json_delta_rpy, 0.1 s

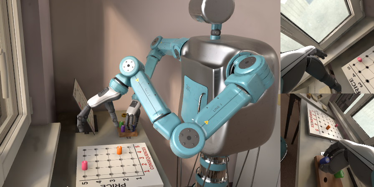R 296 -317 44, 0 -1 -100, 75 66 0, 29, tips 15 25 124, 24 68 125, 6 69 125. L 529 99 259, 0 0 -100, -100 0 0, 96, tips 15 12 123, 21 -106 124, 4 -106 125. Base. Camera 646 929 639, -28 -91 -30, -96 28 4

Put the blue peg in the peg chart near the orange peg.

{"right": {"position": {"x": -0.1, "y": -0.1, "z": -1.2}, "grip": 0.26, "thumb": {"thumb_x": 0.7, "thumb_y": 2.7, "thumb_z": 0.0}, "index": {"index_x": 0.0, "index_y": -3.1, "index_z": 0.0}, "middle": {"middle_x": 0.0, "middle_y": -2.6, "middle_z": 0.0}}}
